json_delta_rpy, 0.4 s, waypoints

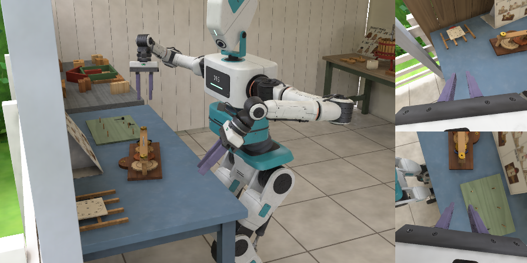R 351 -323 168, 11 20 -97, 87 -49 0, 43. L 434 427 141, 60 -25 -76, -39 -92 0, 30. Base. Camera 1038 1618 784, -41 -84 -36, -89 45 -1

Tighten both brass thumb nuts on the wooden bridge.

{"right": {"position": {"x": 50.1, "y": 119.0, "z": -21.2}, "rotation": {"roll": -7.7, "pitch": 3.3, "yaw": 22.9}}, "left": {"position": {"x": 46.1, "y": -132.0, "z": -4.0}, "rotation": {"roll": 7.6, "pitch": 17.1, "yaw": 1.1}, "grip": 0.33}}
